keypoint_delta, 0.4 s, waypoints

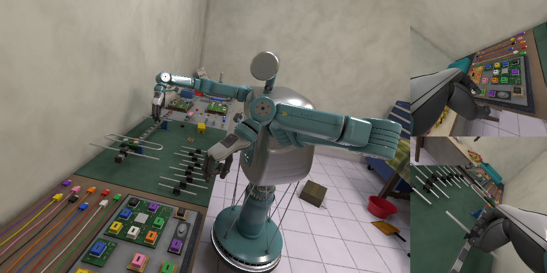R -207 453 1108, 1 100 0, -17 0 -99, 12, tips 15 33 124, 24 61 125, 7 61 125. L 80 360 488, 0 100 0, 84 0 55, 21, tips 15 -22 124, 15 -72 125, 7 -43 74. Base. Camera 1376, 6 44 90, 99 -14 0

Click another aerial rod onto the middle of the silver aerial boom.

R490516509496500488500500513t503520493i498490497m499490495 L500500499504501504496501499t499500500i500500500m500500499 B500500500
